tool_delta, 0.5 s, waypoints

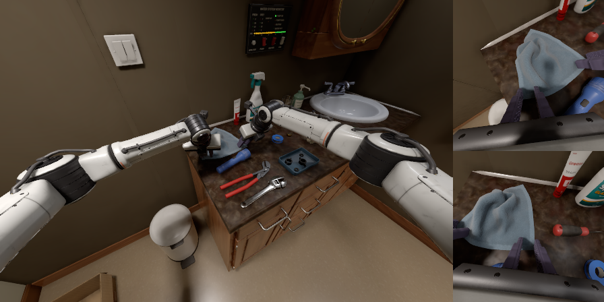R 81 461 568, -24 87 43, 87 0 49, 31. L -89 461 489, -2 87 50, 100 -1 6, 31. Base. Head 0 42. Camera 1303, 0 67 74, 100 0 0

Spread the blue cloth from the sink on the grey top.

R500500506500500500492 L499500507500500500493 B500500500
